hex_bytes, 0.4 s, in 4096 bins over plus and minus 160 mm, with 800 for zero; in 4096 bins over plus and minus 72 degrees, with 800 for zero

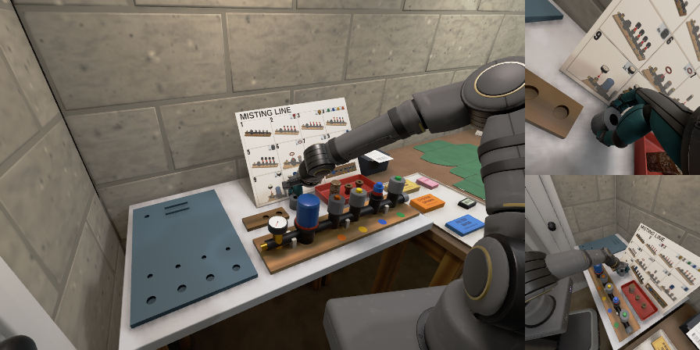R 92 439 601, 0 100 0, -20 0 98, 32, tips 13 17 104, 20 62 105, 6 62 105. Camera 1283, -1 50 87, 100 3 0

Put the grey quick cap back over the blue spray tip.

73A7A25CA800800800CA0800800800800800800800800800
